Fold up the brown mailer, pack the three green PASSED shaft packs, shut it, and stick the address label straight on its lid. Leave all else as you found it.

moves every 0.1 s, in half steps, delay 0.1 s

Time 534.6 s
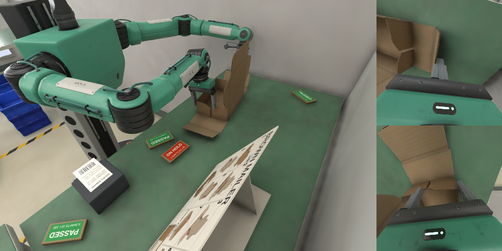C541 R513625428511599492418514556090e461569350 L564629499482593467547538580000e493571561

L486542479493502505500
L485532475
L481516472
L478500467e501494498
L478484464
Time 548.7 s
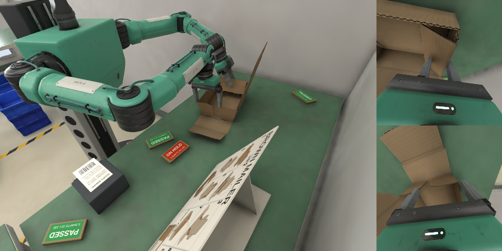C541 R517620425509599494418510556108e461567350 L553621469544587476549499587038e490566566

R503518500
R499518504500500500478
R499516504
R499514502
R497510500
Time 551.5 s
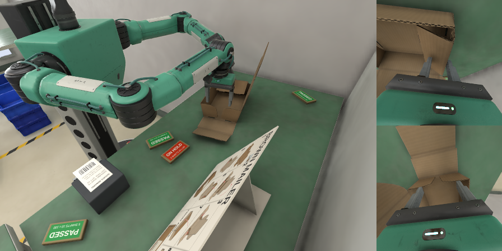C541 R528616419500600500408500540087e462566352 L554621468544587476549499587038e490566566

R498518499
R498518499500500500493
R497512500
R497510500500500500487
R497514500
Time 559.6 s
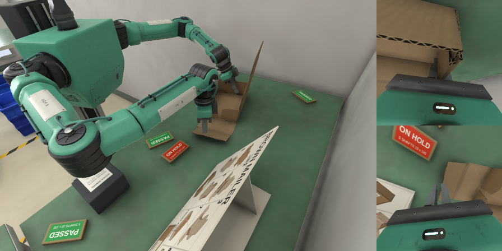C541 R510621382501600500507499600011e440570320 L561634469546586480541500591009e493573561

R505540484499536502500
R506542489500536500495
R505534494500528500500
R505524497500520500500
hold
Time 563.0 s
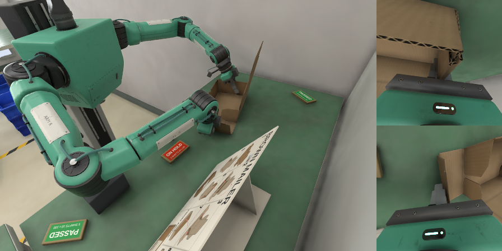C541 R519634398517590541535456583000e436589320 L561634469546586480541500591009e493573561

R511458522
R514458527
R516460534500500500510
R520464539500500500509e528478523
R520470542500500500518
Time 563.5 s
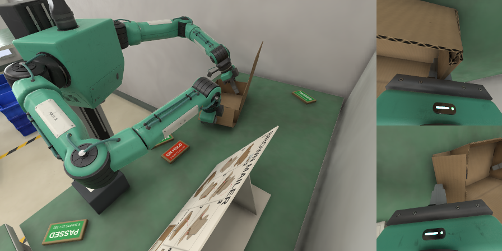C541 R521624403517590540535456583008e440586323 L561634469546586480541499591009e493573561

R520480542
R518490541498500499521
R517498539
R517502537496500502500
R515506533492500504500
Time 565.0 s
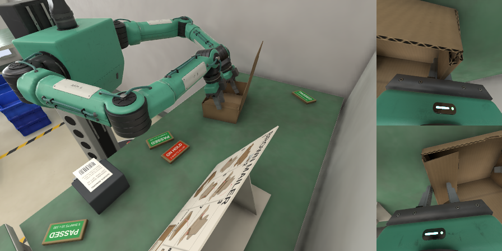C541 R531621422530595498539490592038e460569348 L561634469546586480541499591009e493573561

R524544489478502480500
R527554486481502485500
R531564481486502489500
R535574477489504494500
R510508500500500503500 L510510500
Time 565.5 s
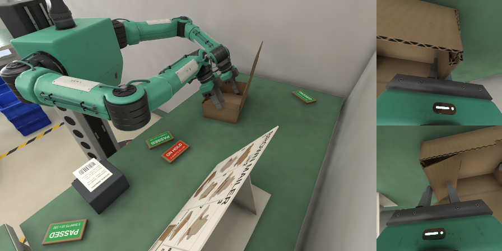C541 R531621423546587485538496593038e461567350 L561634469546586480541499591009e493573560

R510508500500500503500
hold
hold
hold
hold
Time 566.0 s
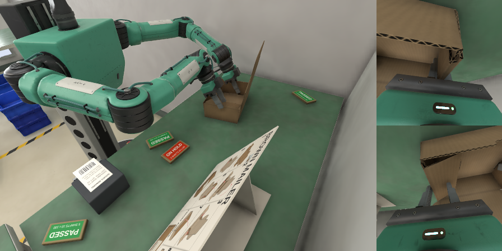C541 R533621423546587486537495593038e461568350 L562634469545587480541500591009e493573561

R498506496503502500500
R497504495507502498500
R495500493510504498500
R492496494513504497500e491504482
R491494492513504497500
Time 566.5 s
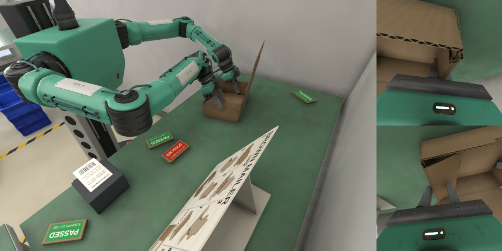C541 R532620422548587489538490592038e460569347 L562634469545587480541500591009e493572561

R494498495504502498500
R498506499494500501500
R502510501490500502500
R503512500490502502500
R505512497490502502500
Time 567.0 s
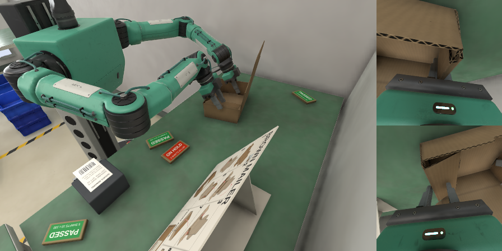C541 R532621422548587490540488591037e459569346 L562634469545587480541500591009e493572561

R505512494490500502500
R507512495490500502500
R507512495493500502500
R505512497494500501500
R505512494494500501500
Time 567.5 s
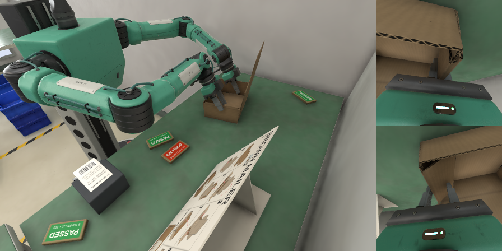C541 R533623422546587483540496592037e461568350 L562634469545587480541500591009e493572561

R507512495
R507512495496500502500
R507512495
R507510495497500500494
R507512495
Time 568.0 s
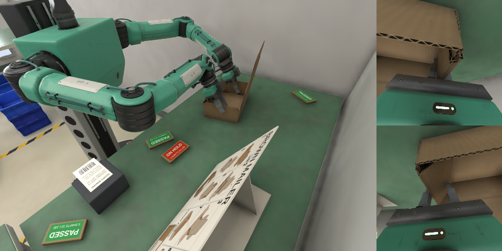C541 R535626421545587480540501592036e462569352 L562634469545587480541500591009e493572561

R507512498498500499500
R508516496
R508516496
R507516498
R507516498500500500492
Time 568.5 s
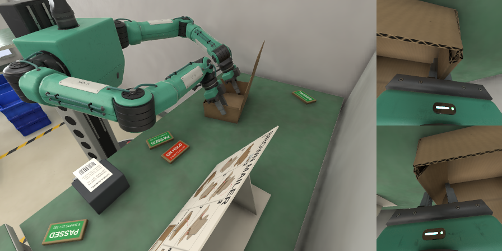C541 R536628420546586479540501591033e462571353 L562634469545587480541500591009e493572561

R507516495
R508518496
R509522495
R500498500500500500500 L500500500500500500500
hold
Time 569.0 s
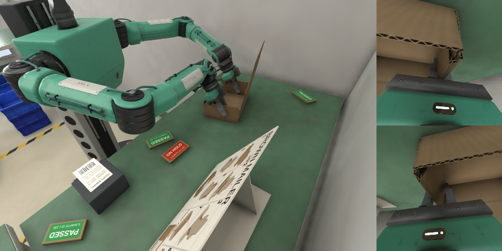C541 R536630419546586479540501592027e462572352 L562634469545587480541499591009e493572561

hold
hold
hold
hold
R498498499
R500502497
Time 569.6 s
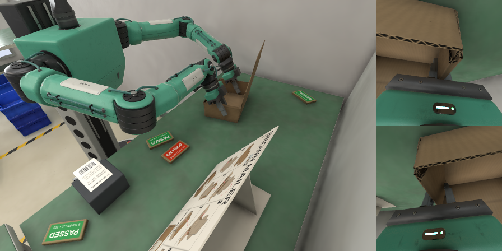C541 R537629420546586479540501592026e462571352 L563634470545587479542500591009e493572561

R502506494503500500493
R502508491
R502510491500500500490
R502514491
R505516491
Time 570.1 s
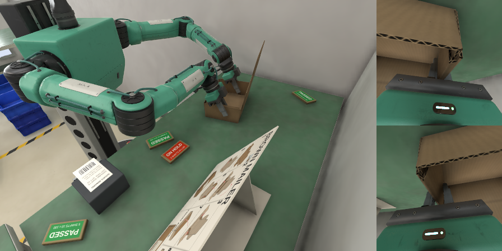C541 R537630419546587480540500592019e461572351 L563634470545587480541499591009e493572561

R506520489
R507522488
R504520488500500500494
R502514488
R503514490
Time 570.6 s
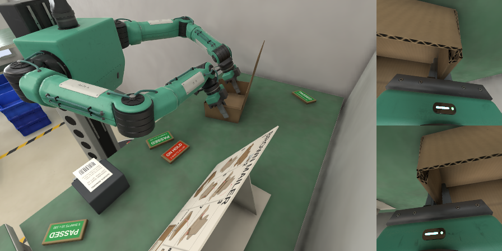C541 R537632417546587480539500592012e461573351 L563634470545587480541499591009e493572561

hold
hold
hold
hold
R499504494
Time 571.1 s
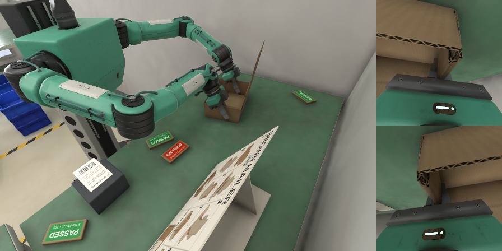C541 R538633417546587481539500592011e461574350 L563634470545587480541499591009e493572561

hold
R498498499500500500500 L498498499500500500500
hold
hold
hold
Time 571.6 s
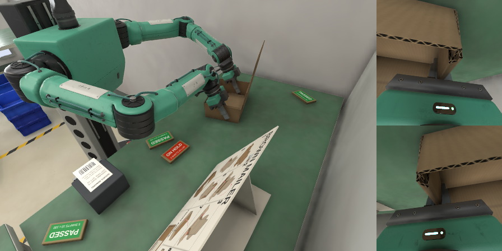C541 R538634417546587481539500592011e461574350 L563634470545587481541500591009e493572561

hold
R498502496500500500496
R498504493498502499500
hold
R498506496
R498510496 L498502499
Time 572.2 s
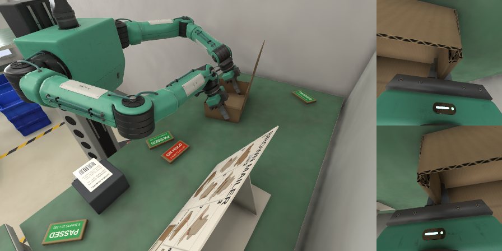C541 R538634416546587480540500592009e461574350 L563634470545587480541500591009e493572561

R498514496 L497506500
R497520497 L496512499
R497526497 L496518499
R495530496 L496524499498502499500
R494536498 L496530499
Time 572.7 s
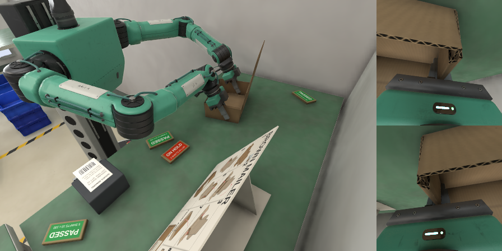C541 R538634416547586480540500592009e461575351 L563634470545587480541500591009e493572560

R494542498 L496536499
R494546498 L496540499
R493548499 L496546499
R493550499 L496548499
R494550498 L496550499
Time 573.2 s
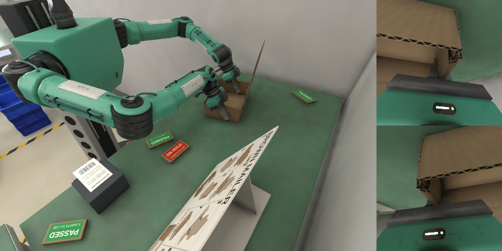C541 R538635416546587480540500592009e461576351 L563634470545587480541500591009e493573560

hold
hold
hold
hold
hold
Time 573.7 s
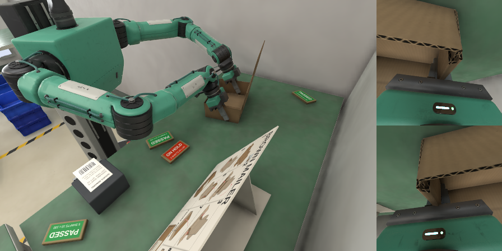C541 R538635417545587481540500592009e461576351 L563635470545587480541499591009e493573560

hold
hold
hold
hold
hold
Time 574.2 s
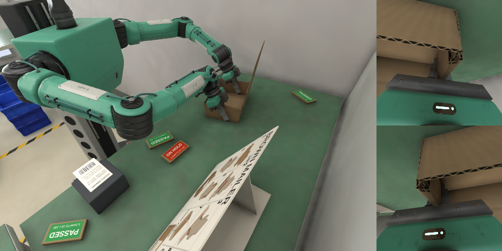C541 R538635417544588481540500592009e461576351 L563635470545587480541499591009e493573560

hold
hold
hold
hold
hold
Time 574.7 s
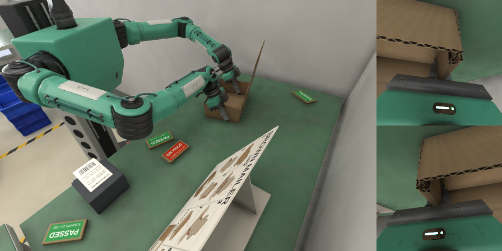C541 R538635417544588481540500592009e461576351 L563635470545587480541499591009e493573560

hold
hold
hold
hold
hold
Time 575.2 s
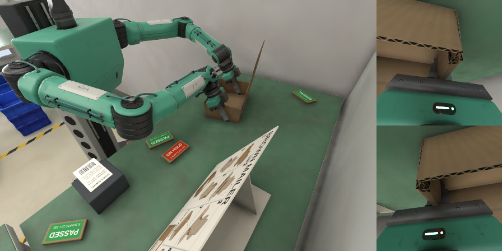C541 R537635417544588481540500592009e461576351 L563635470546587481541499591009e493573560

hold
hold
hold
hold
hold
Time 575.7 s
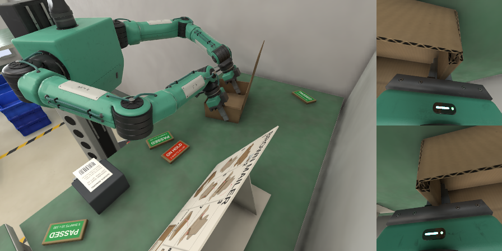C541 R537636417544588481540500592009e461576351 L563635470546587481540499591009e493573560

hold
hold
R497548497 L496550499
R498552496 L496554499
R500556497 L496558499
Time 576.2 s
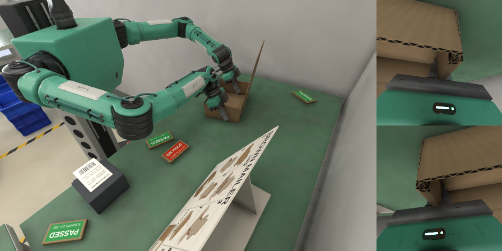C541 R537636417544588481540500591009e461576351 L563635470546587481540499591009e493573560

R500558497 L497562497
R500560497 L497562497498502499506
hold
hold
L498558499
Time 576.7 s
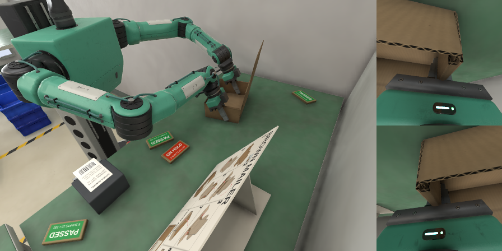C541 R537636417543588482540499592009e461577352 L562636470544588481541499591010e494573559

hold
hold
hold
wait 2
R502542494 L500542497
R502526494e498502496 L503526497
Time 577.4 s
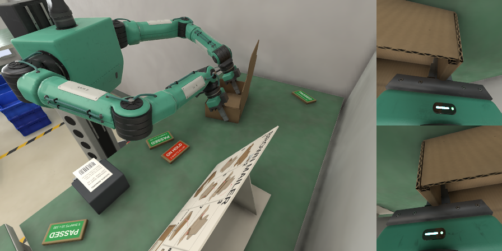C541 R537636417543589482540499592009e461577351 L562636470544588481541499591009e494573559

R505510494 L504510495
R502496491 L503496493
R494494479 L495494478497504495500e503492497
R479496462496504492500 L483496461497506495500
R461498443498506493500 L470500439498506496500
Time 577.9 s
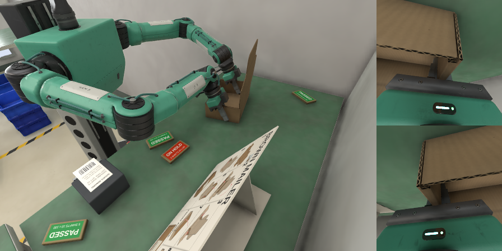C541 R537635415543588481540500591009e460575349 L563635468544587480542500591010e494573560

R451500430498506493500e463494434 L461500424500508497500
R448502424498508496500e460492434 L457504419500508500500
R447504426498508499500 L459504418500508500500
R447504426498508499500 L459506418500508500500
R448504427498506499500 L459504420498508499500
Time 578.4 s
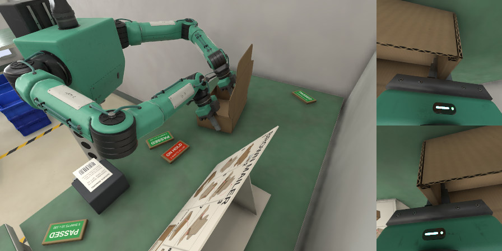C541 R524635396544587477547500588009e448574329 L553634447544587477548499588009e500574546

R457504439498506499500 L466504434498508499500
R470504455e471498469 L476504450
R485504475e484494482 L486504473
R495504491497500497508e497502497 L495504491498502499510
R498500499e500504500 L498502499498502499508
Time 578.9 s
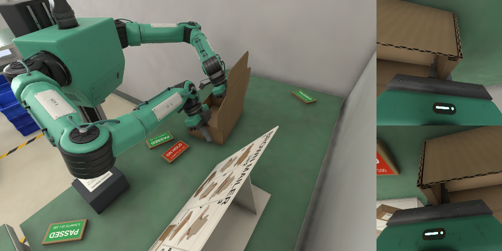C541 R516635385543587476550500587009e441573321 L547634435543587476551499586009e502575538

R498500499500500497507e500500500 L498498499497502497511
R500496500e502500501 L498494499
R499490502500500500504 L497488500498500499507e501492498
R491478505502500501500 L492476504502500501500
R482462509503500505503 L483460512503500505504
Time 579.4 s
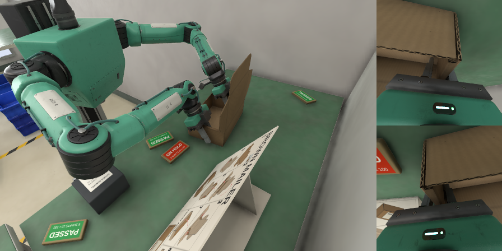C541 R516633384543587475550500586028e441572321 L547633434542587475552500586028e502573539

R469438516507500511500 L469438519507500511500
R461418523509498515504 L461418525509500515503
R460424521507496513500 L459420528508500512500e498452512
R465442515504492514507 L463428529505500509500
R470460509503484513500 L460434540503500505500
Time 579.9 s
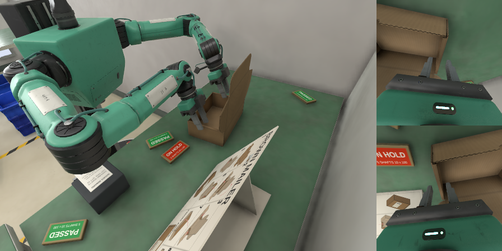C541 R507616389534592481548500588042e440564319 L538615440534592480552500586035e501562543

R471470504503476513507 L453434552
R465478502500470513500 L445434561
R459482503500466513504e483484486 L442440569
R452492502500466516500e481486485 L438450576
R446500503500466516507 L436460579
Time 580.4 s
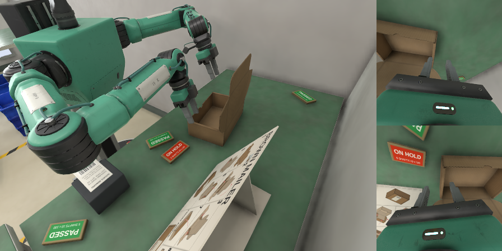C541 R499610390527596489527503596053e436561316 L526600454533592480552500586035e496557556

R442510502501466514500 L431470578502500501500e452488572
R440516501501466514507 L433478577
R439524499500466516500 L444486560
R436532500500466516508 L462494541
R436538500500466513500 L481498520
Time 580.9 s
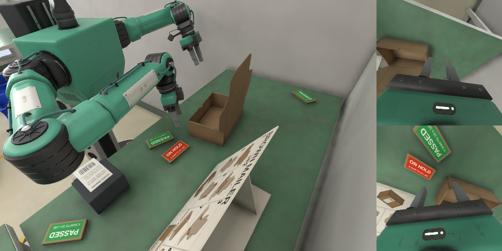C541 R482613390515599497492505600075e428563310 L509592474532593480552500586035e481554577

R436544500500466513503
R437550498500466516500
R440552498500468516504
R454542499501474511500
R470528499499482507500
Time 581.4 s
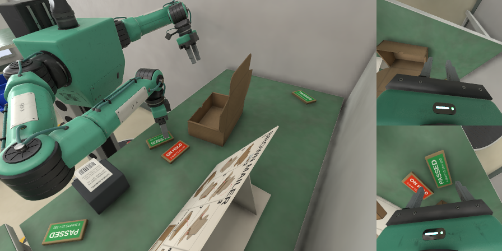C541 R468625390504600500464502593082e424568307 L508592476532593481552500586035e481555578

R483514499
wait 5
R497498500
hold
hold
R498498499
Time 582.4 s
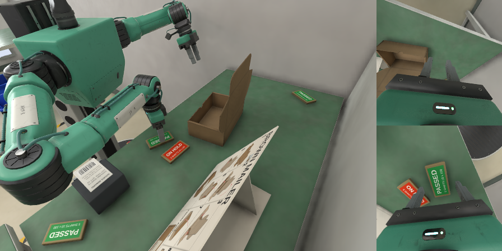C541 R463629390500600500456501590082e423570306 L508592476532593481552500586035e481555577

hold
R498500499500498500500
R497508500 L497498500
R497520500500498500500
R498530499500496500500e500508500
R498534499500494500500
R498530499
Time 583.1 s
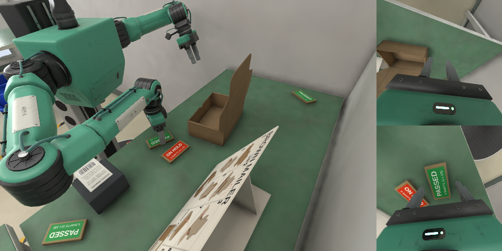C541 R463633390500600500454500589082e422572306 L507592476532593481552500586035e481555578

R497524500500498500500
R497514500
hold
R498498499
R498498499501500498495
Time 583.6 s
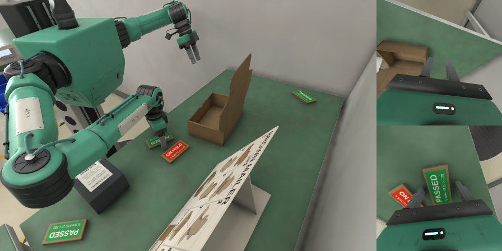C541 R463638390500600500452500588082e422574307 L507592476532593481552500586035e481555578

hold
R498498499500500500495
hold
R499498502500500500495
hold
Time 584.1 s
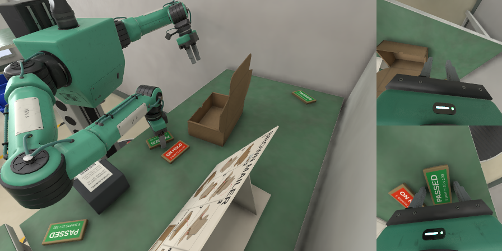C541 R463638389500600500452500588072e422574306 L507592476532593481552500586035e481555578

R497498500500500500495
hold
R498500499500500500495
hold
R498498499500500500495
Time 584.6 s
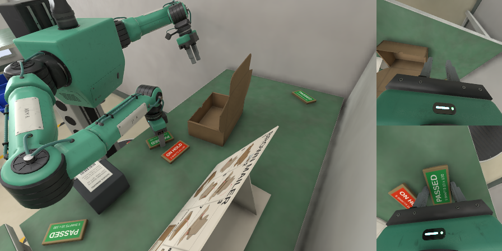C541 R463638389500600500452500588057e422574306 L507592476532593481552500586035e481555578

hold
R499498502500500500495
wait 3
R498498499
hold
R498494499
R499478502
R500458503500502500500
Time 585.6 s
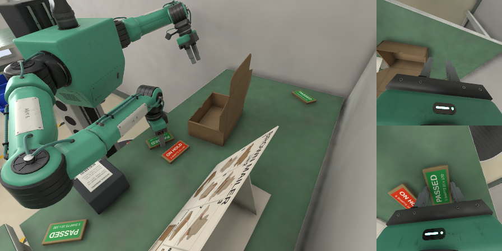C541 R463638389500600500452500588055e422573306 L507592476532593481552500586035e481555578

R511438506500512500500
R521424512501524498500
R535416518500532500500
R546418522500536500500e541458526
R558428524500538500500e546460535
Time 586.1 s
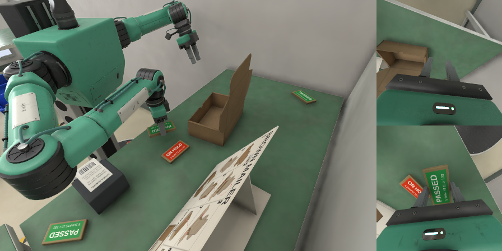C541 R469620392500600500470500595055e429564310 L507592476532593481552500586035e481555578

R565440525500538500500e548466539
R573454528501536498500
R580466529500536497500
R584478530501538498500
R588486531501538498500
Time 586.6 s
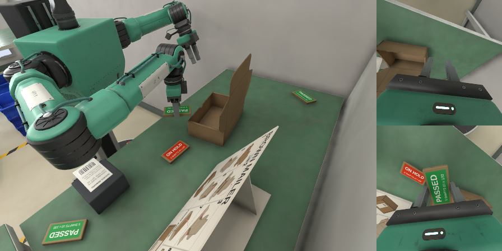C541 R489607400500600500505500600055e442558322 L508592476532593481552500586035e481555577

R594498530501538498500
R597510530498538499500
R595522528498538499500e551504570
R591528528500536497500e545506568
R570524521500528497500
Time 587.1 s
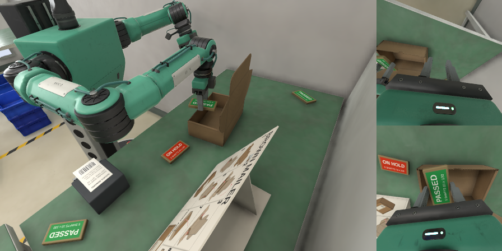C541 R512609407499600500536501593055e453559336 L508592476532593481552500586035e481555578

R547518512501518498500
R522508505501510498500
hold
R498498499
hold
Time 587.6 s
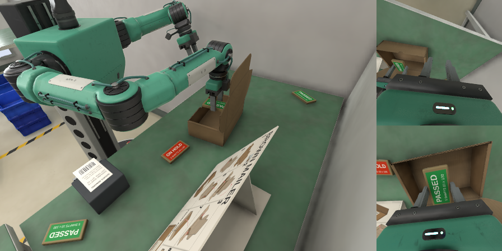C541 R524613411500600500551500586055e458560344 L508592476532593481552500586035e481555578

R498500499
R501510498500498500500
R503524500
R504550501
R503570500
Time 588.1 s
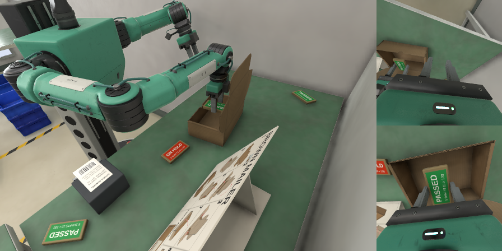C541 R525618411500600500550500587055e459564345 L508592476532593481552500586035e481555578

R500576500
R498566499e501532506
R498550499
R497532500498498499517
R496516499
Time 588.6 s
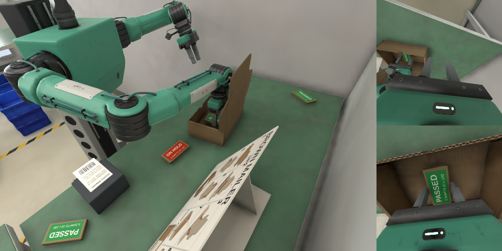C541 R526636411500600500550500587055e459572346 L508592476532593481552500586035e481554578

R498502499501500498500
R498498499
hold
hold
R498496499
R497480497
